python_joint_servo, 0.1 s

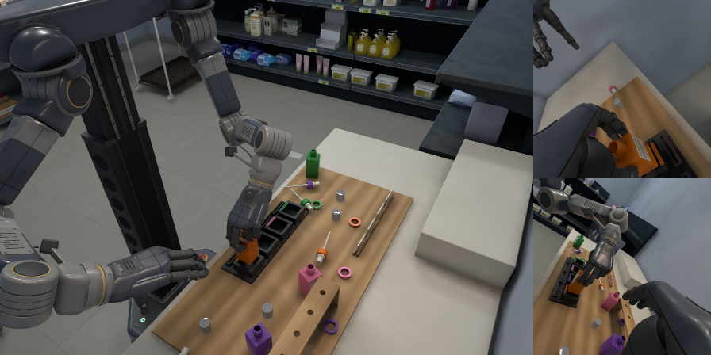R joints 75 64 -68 72 114 -89 -77, 469 -346 230, 12 32 -94, 32 88 34, 96, tips 15 -12 123, 21 106 124, 4 106 125, -13 107 122, -28 104 102. L joints -18 36 -15 75 39 -87 -51, 450 -109 119, 0 0 -100, 0 100 0, 35, tips 15 -20 124, 24 -70 125, 6 -71 125, -10 -42 56, -22 -42 51. Torso joints 683. Base. Camera 863 -586 803, -45 63 -63, 83 55 -5
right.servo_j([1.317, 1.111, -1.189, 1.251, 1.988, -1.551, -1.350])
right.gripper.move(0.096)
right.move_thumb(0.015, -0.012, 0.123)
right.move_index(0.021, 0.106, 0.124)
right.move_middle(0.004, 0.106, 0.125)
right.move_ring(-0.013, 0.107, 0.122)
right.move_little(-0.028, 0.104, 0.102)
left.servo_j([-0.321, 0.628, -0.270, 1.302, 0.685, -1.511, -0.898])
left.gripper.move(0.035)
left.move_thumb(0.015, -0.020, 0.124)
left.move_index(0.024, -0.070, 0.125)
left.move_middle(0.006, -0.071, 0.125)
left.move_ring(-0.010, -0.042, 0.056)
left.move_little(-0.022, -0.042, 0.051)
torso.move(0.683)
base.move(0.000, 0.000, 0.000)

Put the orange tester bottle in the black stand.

right.servo_j([1.318, 1.111, -1.189, 1.250, 1.989, -1.552, -1.351])
left.servo_j([-0.320, 0.619, -0.268, 1.303, 0.684, -1.498, -0.901])
left.gripper.move(0.020)
left.move_thumb(0.017, -0.038, 0.121)
left.move_index(0.022, -0.060, 0.123)
left.move_middle(0.006, -0.063, 0.122)
left.move_ring(-0.011, -0.043, 0.056)
left.move_little(-0.021, -0.041, 0.052)
